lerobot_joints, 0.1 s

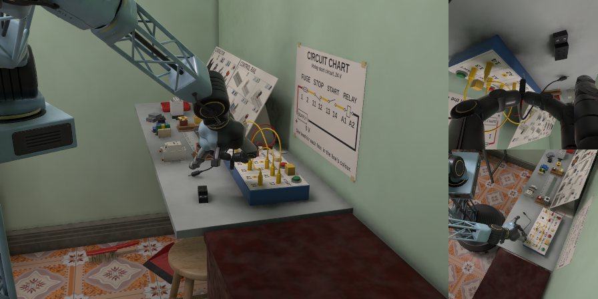R joints 104 58 64 125 -26 22 -158, 515 -315 119, 53 37 -77, -58 81 -1, 3, tips 0 -16 158, 30 103 173, 0 10 161, -30 95 177. Torso joints 567. Camera -226 -1225 565, 58 74 -34, 79 -62 0
{"j1.pos": 103.5, "j2.pos": 58.1, "j3.pos": 63.6, "j4.pos": 125.3, "j5.pos": -25.9, "j6.pos": 22.3, "j7.pos": -157.9, "grip.pos": 2, "thumb_x.pos": 0.0, "thumb_y.pos": -15.9, "thumb_z.pos": 158.4, "index_x.pos": 30.3, "index_y.pos": 103.2, "index_z.pos": 173.2, "middle_x.pos": 0.0, "middle_y.pos": 10.5, "middle_z.pos": 160.7, "ring_x.pos": -30.3, "ring_y.pos": 94.9, "ring_z.pos": 176.6, "t1.pos": 566.7}

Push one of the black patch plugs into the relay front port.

{"j1.pos": 104.0, "j2.pos": 64.6, "j3.pos": 64.1, "j4.pos": 123.8, "j5.pos": -26.1, "j6.pos": 19.5, "j7.pos": -159.4, "grip.pos": 0, "thumb_x.pos": 0.0, "thumb_y.pos": -1.1, "thumb_z.pos": 149.0, "index_x.pos": 30.3, "index_y.pos": 108.1, "index_z.pos": 169.4, "middle_x.pos": 0.0, "middle_y.pos": -12.5, "middle_z.pos": 145.2, "ring_x.pos": -30.3, "ring_y.pos": 94.8, "ring_z.pos": 176.7, "t1.pos": 567.0}
